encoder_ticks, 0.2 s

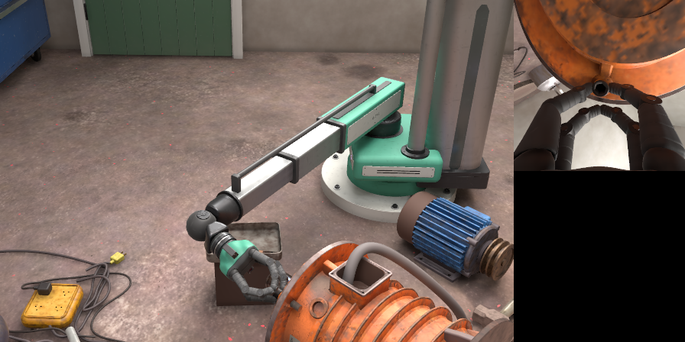R joints -56 214 214 79 -81 -145, 380 919 297, -71 68 -18, -65 -54 54, 17, tips 19 -14 146, 18 19 145, -18 6 143, -18 -4 143. Torso joints 12. Camera 349 1907 1184, 6 -86 -51, -100 -6 -1
1410,214,214,2950,1131,403,17,19,-14,146,18,19,145,-18,6,143,-18,-4,143,12

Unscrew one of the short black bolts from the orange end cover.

1409,211,211,2956,1127,200,2,19,-1,141,18,1,139,-18,-8,136,-18,10,136,12
